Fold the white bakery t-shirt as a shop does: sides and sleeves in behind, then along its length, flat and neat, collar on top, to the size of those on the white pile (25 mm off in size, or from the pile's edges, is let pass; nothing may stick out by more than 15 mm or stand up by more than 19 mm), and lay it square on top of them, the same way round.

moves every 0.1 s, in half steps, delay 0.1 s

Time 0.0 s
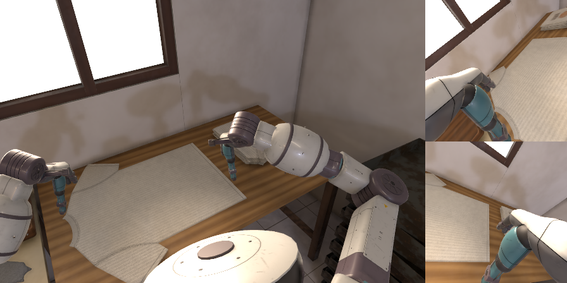C535 R513679466500600499485501599119t521486652i530630654m506630655e621665411 L371683438500600501516501401119t522514652i530370654m506370654e341699327

hold
B500499501
B501495504
B502490509
B502486513
B503481517
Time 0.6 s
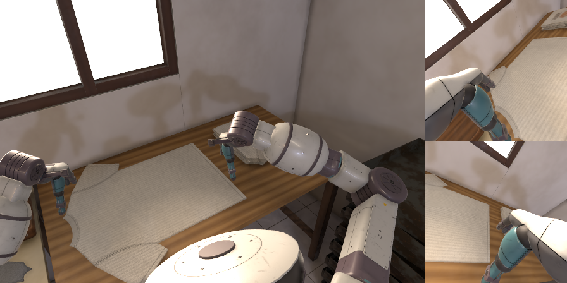C535 R512679467500600500483500599119t521486652i530630654m506630655e621665415 L370683436500600501518501402119t522514652i530370654m506370654e344699325

B504477521
B505473524
B506470526
B506468529
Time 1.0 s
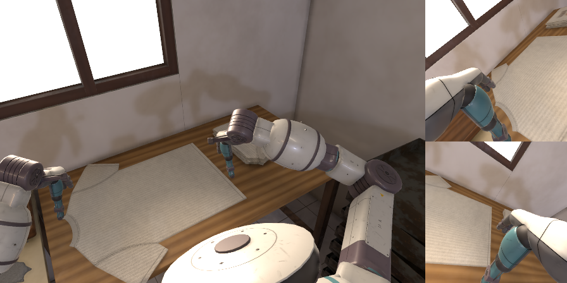C535 R509679470500600500477501597119t521486652i530630654m506630655e622665426 L370683430500600501524501403119t522514652i530370654m506370654e352699317

B506466531
B507464533
B507463534
B507463534
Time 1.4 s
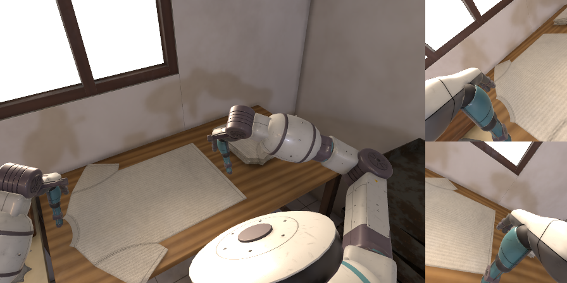C535 R505678475500600500467501594119t521486652i530630654m506630655e622665442 L371683421500600501533501406119t522514652i530370654m506370654e363699307

B507464533
B507465532
B506466530
B506468528
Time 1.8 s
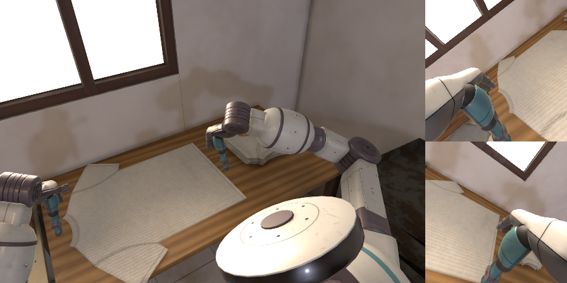C535 R501679479500600500458501591119t521486652i530630654m506630655e620665458 L372683413500600501542501409119t522514652i530370654m506370654e376699298

B505471526
B505474524
B504478520
B503483516
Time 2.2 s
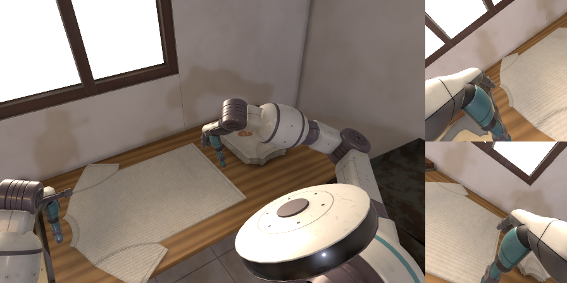C535 R497679482500600500451501587119t521486652i530630654m506630655e617665470 L374683406499600501549501413119t522514652i530370654m506370654e386699292

B502487512
B502491508
hold
hold
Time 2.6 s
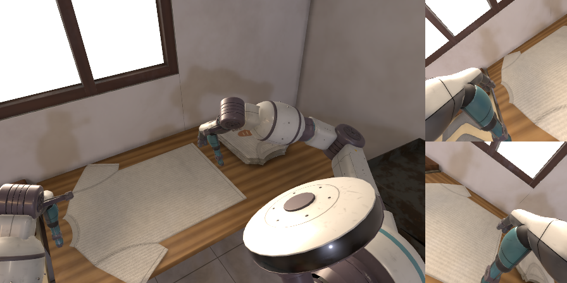C535 R495679484500600500448501586119t521486652i530630654m506630655e616665474 L375683403499600501552501415119t522514652i530370654m506370654e389699291

hold
hold
hold
hold
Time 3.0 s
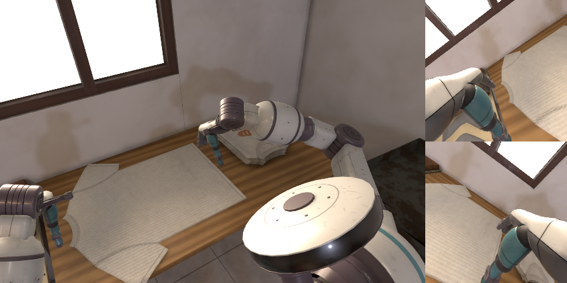C535 R495679483500600500448501586119t521486652i530630654m506630655e616665474 L374683403500600501552501415119t522514652i530370654m506370654e389699291

hold
hold
R508510499500496500500t500501500i500499500m500499500 L516508496t500499500i500501500m500501500
R517518500500492500500t500504501i500496501m500496500 L533516497500502500500t500496501i500504501m500505500
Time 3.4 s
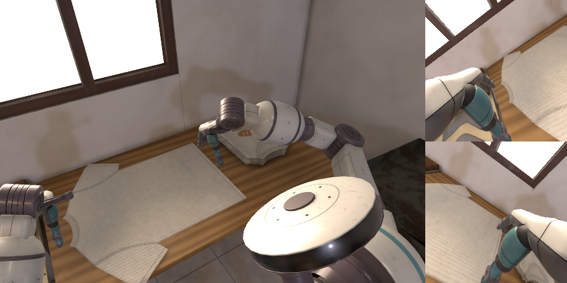C535 R495679483500600500448500585119t521486652i530630654m506630655e617666474 L375684403500600501552501415119t522514652i530370654m506370654e389699290

R523524500500490500500t500507501i500493501m500492500 L543520495500504500500t500493501i500507501m500508500
R526526501500490500500t500510501i500491501m500490500 L545522494t500491501i500509501m500510500
R525532499500488500500t500511500i500490500m500489500 L549526495500504500500t500489500i500510500m500511500
R525532499500486500500t500511500i500490500m500489500 L551528494t500489500i500510500m500511500
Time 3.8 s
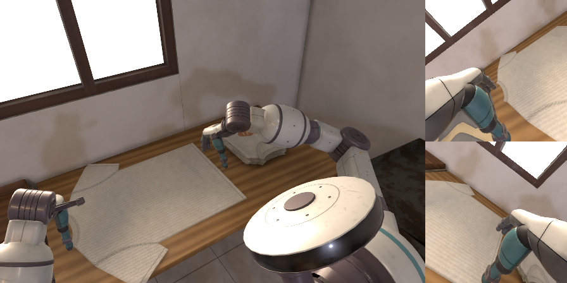C535 R500684483501600500442500581105t522496653i530620655m506621654e625670472 L384688402499600501550501414105t522505653i530380655m506379654e390701286

R528536501498486501500t500511500i500490500m500489500 L553530494499504498500t499489500i500510500m500511500
R530538500498486501500t500511500i500490500m500489500 L556532495499504498500t499489500i500511500m500511500
R530538500500484500500t500511500i500489500m500489500 L556534495499504498500t500489500i500511500m500511500
R530540500500482500500t500511500i500490500m500489500e551514482 L556536495500506500500t500488500i500511500m500511500
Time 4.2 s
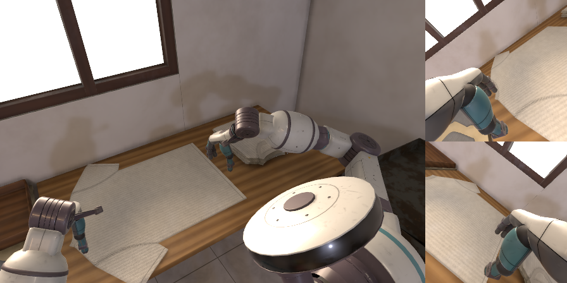C535 R506692483501600500433501574078t522509653i530607655m506607654e635675469 L396695401499600501547501412078t521491653i530393655m506393654e392704283

R530542500498482501500t500511500i500489500m500489500e550512480 L554536495500506500500t500489500i500510500m500511500
R528542501498484501500t500510500i500489500m500488500 L554536495499504498500t500490500i500511500m500511500
R525542499500482500500t500509500i500489500m500489500 L552538496499504498500t500491500i500511500m500510500
R523544500500482500500t500507500i500495500m500495500 L550542497499506498500t500492500i500506500m500505500
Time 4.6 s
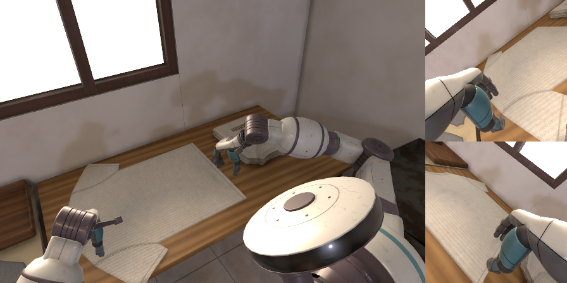C535 R513701483501600500424501565051t522522653i530594655m506593655e645678465 L408703400499600501544501410052t521479653i530406655m506407654e393707280

R523544500500482500500t500502500i500496500m500497500 L544540497500506500500t500498500i500504500m500504500
R522542501498482501500t500502500 L540538498500506500500t500498500
R519542499498482501500i500497500m500498500 L538538499499506498500t500498500i500504500
R517540500500482500500t500506499i500495499m500497499 L536538500499506498500t500499500i500500499
